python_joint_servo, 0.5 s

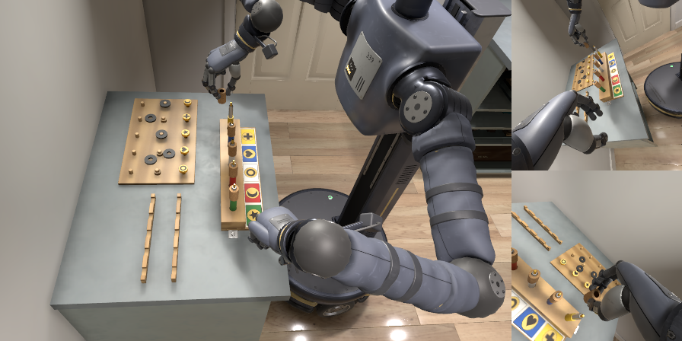R joints 94 38 -87 132 59 -93 90, 443 -80 186, 0 0 -100, 100 5 0, 13, tips 15 32 124, 24 59 125, 6 61 125, -10 42 56, -22 42 51. L joints 25 71 -1 102 110 -98 -54, 414 390 204, 0 0 -100, -21 98 0, 31, tips 15 -24 124, 24 -70 125, 6 -70 125, -10 -40 66, -21 -39 60. Torso joints 674. Base. Camera 571 695 829, -19 -61 -77, -98 21 8
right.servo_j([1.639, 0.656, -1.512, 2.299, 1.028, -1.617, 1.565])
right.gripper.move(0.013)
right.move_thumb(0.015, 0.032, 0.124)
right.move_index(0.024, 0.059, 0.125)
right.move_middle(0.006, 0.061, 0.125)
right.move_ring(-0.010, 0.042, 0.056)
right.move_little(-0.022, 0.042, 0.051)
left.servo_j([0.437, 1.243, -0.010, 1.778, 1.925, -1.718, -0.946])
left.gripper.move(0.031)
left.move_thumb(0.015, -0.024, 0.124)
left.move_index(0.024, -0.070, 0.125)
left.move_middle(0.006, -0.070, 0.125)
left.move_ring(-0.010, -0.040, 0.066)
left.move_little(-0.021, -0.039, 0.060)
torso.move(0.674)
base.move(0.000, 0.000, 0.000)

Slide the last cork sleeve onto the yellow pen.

right.servo_j([1.629, 0.742, -1.494, 2.411, 1.048, -1.597, 1.526])
right.gripper.move(0.000)
right.move_thumb(0.015, 0.037, 0.123)
right.move_index(0.023, 0.057, 0.125)
right.move_middle(0.006, 0.058, 0.124)
right.move_ring(-0.011, 0.042, 0.056)
right.move_little(-0.021, 0.041, 0.052)
left.servo_j([0.439, 1.243, -0.012, 1.778, 1.924, -1.719, -0.946])
left.gripper.move(0.030)
left.move_thumb(0.016, -0.024, 0.124)
left.move_index(0.024, -0.069, 0.125)
left.move_ring(-0.010, -0.040, 0.065)
left.move_little(-0.021, -0.039, 0.059)
